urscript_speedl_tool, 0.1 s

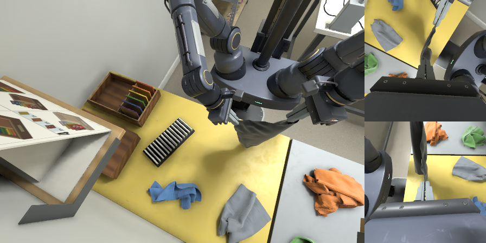R 166 559 257, 63 76 -19, -30 1 -95, 2. L 303 460 220, -21 98 3, 1 -2 100, 2. Base. Camera 801, -4 91 42, 100 4 0

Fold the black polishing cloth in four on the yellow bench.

speedl(in_tool([0.000, -0.029, -0.034, -0.02, -0.33, 0.06]), a=5) # right
rq_move(255) # right
speedl(in_tool([-0.018, 0.000, 0.026, 0.09, -0.08, -0.55]), a=5) # left
rq_move(247) # left
set_base([0.000, 0.000, 0.00])
